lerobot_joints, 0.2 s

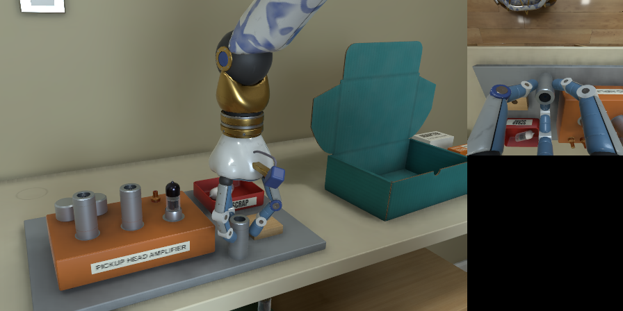R joints -21 33 -8 102 6 46 -46, 515 117 864, 0 -1 -100, 56 83 0, 27, tips 0 -22 146, 19 11 147, -18 11 147. Torso joints 492. Camera 37 429 1183, 80 -50 -34, -52 -85 3
{"j1.pos": -21.1, "j2.pos": 32.9, "j3.pos": -8.5, "j4.pos": 101.7, "j5.pos": 5.9, "j6.pos": 45.7, "j7.pos": -45.9, "grip.pos": 19, "thumb_x.pos": 0.0, "thumb_y.pos": -22.0, "thumb_z.pos": 146.5, "index_x.pos": 18.9, "index_y.pos": 10.6, "index_z.pos": 146.9, "middle_x.pos": -18.1, "middle_y.pos": 10.7, "middle_z.pos": 147.2, "t1.pos": 491.6}

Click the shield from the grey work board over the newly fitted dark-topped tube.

{"j1.pos": -21.0, "j2.pos": 33.0, "j3.pos": -8.4, "j4.pos": 101.8, "j5.pos": 5.9, "j6.pos": 45.5, "j7.pos": -46.0, "grip.pos": 8, "thumb_x.pos": 0.0, "thumb_y.pos": -18.9, "thumb_z.pos": 146.3, "index_x.pos": 13.9, "index_y.pos": 7.6, "index_z.pos": 144.9, "middle_x.pos": -13.2, "middle_y.pos": 7.7, "middle_z.pos": 145.2, "t1.pos": 491.5}
